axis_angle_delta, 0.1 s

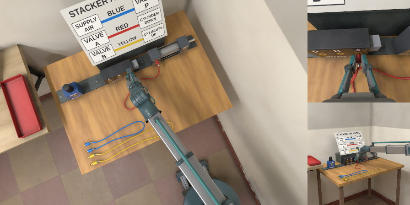R 1021 163 63, 71 -1 -70, 0 -100 0, 14. Base. Camera 694 171 1090, 14 -6 -99, -41 -91 0

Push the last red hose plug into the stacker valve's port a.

position: 1.0 0.0 0.0; rotation: 0.10 -0.98 0.20 0.5; gripper: 0.0
base: 0.0 0.0 0.0
